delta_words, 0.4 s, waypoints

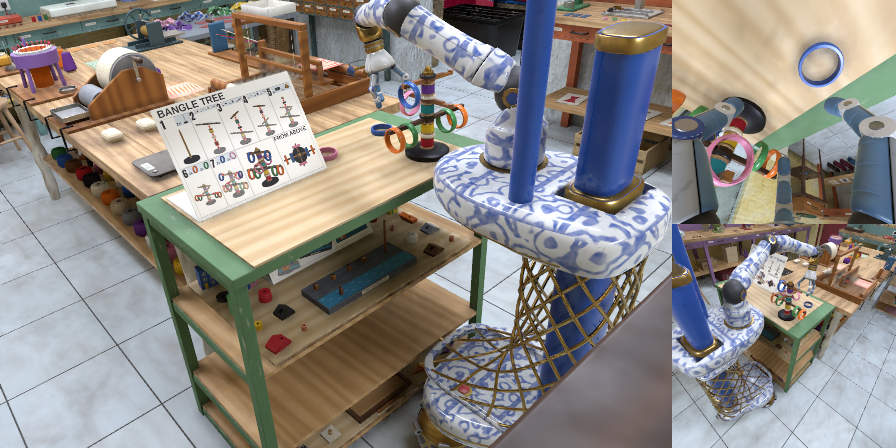R 125 569 1698, 24 96 -16, 60 -2 80, 101, tips 0 -58 146, 51 29 147, -50 29 147. Base. Camera 1560, -4 51 86, 100 7 0

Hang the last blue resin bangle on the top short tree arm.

R left 25 down 2 away 50 tipaway 23 cw 11 tipleft 6 open 1t500500500i500500500m499499500 B500500500
